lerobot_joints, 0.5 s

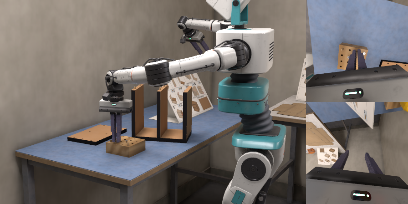R joints 115 59 -119 45 59 -102 98, 399 -760 327, -36 -61 -71, 86 -51 1, 66. L joints 78 47 -91 85 83 -80 -44, 513 287 64, 0 0 -100, 99 13 0, 7. Torso joints 378. Base. Camera -254 1935 605, 34 -92 -21, -94 -34 0
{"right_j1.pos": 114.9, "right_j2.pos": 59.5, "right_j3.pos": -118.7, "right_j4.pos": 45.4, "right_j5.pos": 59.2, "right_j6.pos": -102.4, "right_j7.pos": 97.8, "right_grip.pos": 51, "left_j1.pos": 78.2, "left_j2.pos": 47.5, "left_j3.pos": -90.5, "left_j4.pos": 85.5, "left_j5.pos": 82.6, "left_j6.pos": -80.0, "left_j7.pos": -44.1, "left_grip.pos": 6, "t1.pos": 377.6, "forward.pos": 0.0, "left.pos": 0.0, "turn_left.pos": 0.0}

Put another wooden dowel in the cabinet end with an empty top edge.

{"right_j1.pos": 114.9, "right_j2.pos": 59.5, "right_j3.pos": -118.7, "right_j4.pos": 45.5, "right_j5.pos": 59.2, "right_j6.pos": -102.4, "right_j7.pos": 97.8, "right_grip.pos": 51, "left_j1.pos": 79.5, "left_j2.pos": 48.0, "left_j3.pos": -89.7, "left_j4.pos": 86.6, "left_j5.pos": 83.3, "left_j6.pos": -81.9, "left_j7.pos": -43.7, "left_grip.pos": 0, "t1.pos": 377.7, "forward.pos": 0.0, "left.pos": 0.1, "turn_left.pos": 0.0}
